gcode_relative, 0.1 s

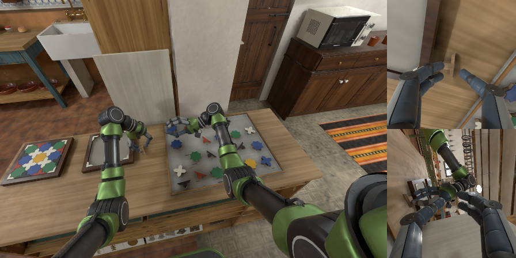R 634 -14 950, -15 97 19, 6 -19 98, 24, tips 0 -21 145, 12 20 146, -12 19 147. L 648 134 840, 0 2 -100, 25 -97 -2, 28, tips 0 23 145, 12 -22 147, -12 -22 147. Base. Head -12 47. Camera 113 -17 1499, 66 -14 -73, -21 -98 0

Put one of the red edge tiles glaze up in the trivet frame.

T2 G91 G1 X0.2 Y0.7 Z-4.3 A0.0 B0.0 C0.0 S28.1
